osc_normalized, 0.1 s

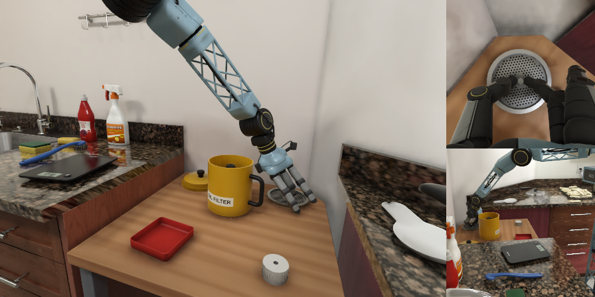R 615 -771 30, 8 -47 -88, -97 -26 5, 12, tips 0 -19 176, 30 101 174, 0 16 178, -30 95 176. Camera -112 -523 368, 97 -2 -25, -2 -100 3

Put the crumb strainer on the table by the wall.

[0.002, 0.002, 0.018, 0.000, 0.000, 0.000, 0.67, 0.000, -0.026, 0.000, 0.000, 0.027, -0.016, 0.000, 0.025, -0.001, 0.000, 0.046, -0.026]
